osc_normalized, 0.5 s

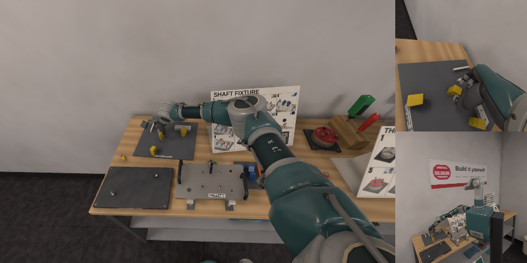R 718 -44 62, 0 0 -100, 96 29 0, 19, tips 15 23 124, 15 71 125, 6 43 74, -10 41 66, -21 39 60. Base. Head -20 47. Camera 130 -30 665, 64 -23 -73, -34 -94 0

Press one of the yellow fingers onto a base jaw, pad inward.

[0.001, 0.003, -0.085, -0.003, -0.003, 0.036, 0.60, 0.000, 0.000, 0.000, 0.000, 0.000, 0.000, 0.000, 0.000, 0.000, 0.000, 0.000, 0.000, 0.000, 0.000, 0.000, 0.000, 0.000, 0.000, 0.000, 0.000]
